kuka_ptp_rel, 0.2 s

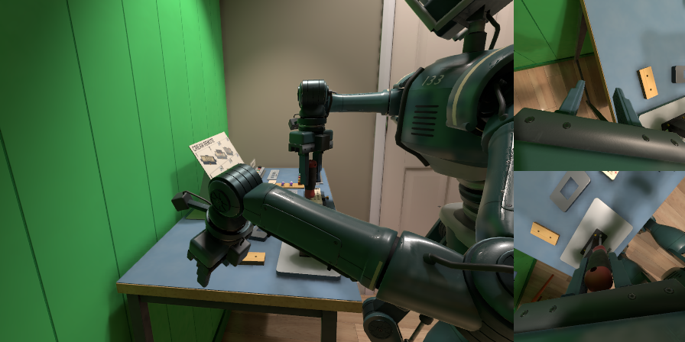R joints 91 12 -84 104 -89 95 134, 367 30 185, 2 1 -100, -65 -76 -2, 32. L joints 35 51 -30 95 -110 75 0, 534 291 81, 36 -35 -87, -42 -89 18, 48. Torso joints 403. Base. Camera 349 712 381, 22 -94 -25, -98 -21 -4

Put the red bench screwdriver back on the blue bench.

R: PTP_REL {A1 3.15, A2 0.05, A3 3.14, A4 -0.72, A5 3.93, A6 2.97, A7 -0.68}
R: GRIP(26.5)
L: PTP_REL {A1 3.51, A2 -4.14, A3 0.95, A4 -1.79, A5 2.39, A6 4.40, A7 13.97}
